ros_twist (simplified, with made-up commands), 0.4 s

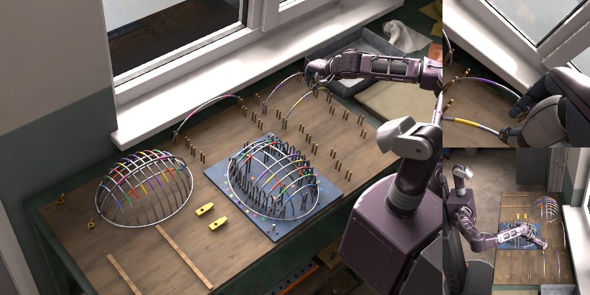R 572 -300 163, 17 -2 -99, 98 -12 17, 6, tips 12 26 105, 13 53 105, 6 36 63, -8 34 55, -18 33 50. Base. Camera -252 757 1269, 52 -45 -73, -63 -78 3

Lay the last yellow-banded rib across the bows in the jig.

twist: {linear: {x: 0.018, y: -0.065, z: -0.031}, angular: {x: -0.01, y: -0.01, z: 0.00}}
gripper: {position: 0.006}
thumb: {thumb_x: 0.000, thumb_y: 0.000, thumb_z: 0.000}
index: {index_x: 0.000, index_y: 0.000, index_z: 0.000}
middle: {middle_x: 0.000, middle_y: 0.000, middle_z: 0.000}
ring: {ring_x: 0.000, ring_y: 0.000, ring_z: 0.000}
little: {little_x: 0.000, little_y: 0.000, little_z: 0.000}
cmd_vel: {linear: {x: 0.000, y: 0.000}, angular: {z: 0.000}}
